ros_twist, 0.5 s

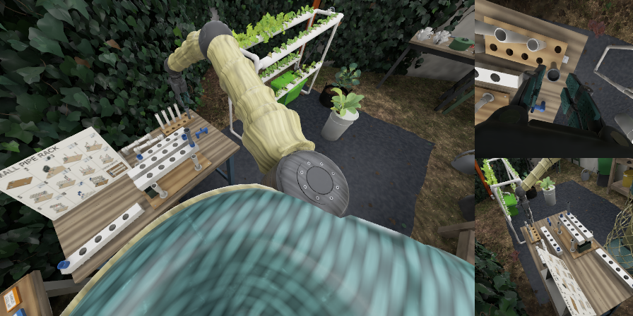R 930 -567 175, 0 0 -100, -12 -99 0, 40. Base. Camera 93 -57 853, 34 -44 -83, -80 -60 0

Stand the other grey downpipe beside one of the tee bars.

twist: {linear: {x: 0.001, y: 0.002, z: -0.086}, angular: {x: 0.00, y: 0.00, z: 0.00}}
gripper: {position: 0.040}
cmd_vel: {linear: {x: 0.000, y: 0.000}, angular: {z: 0.000}}
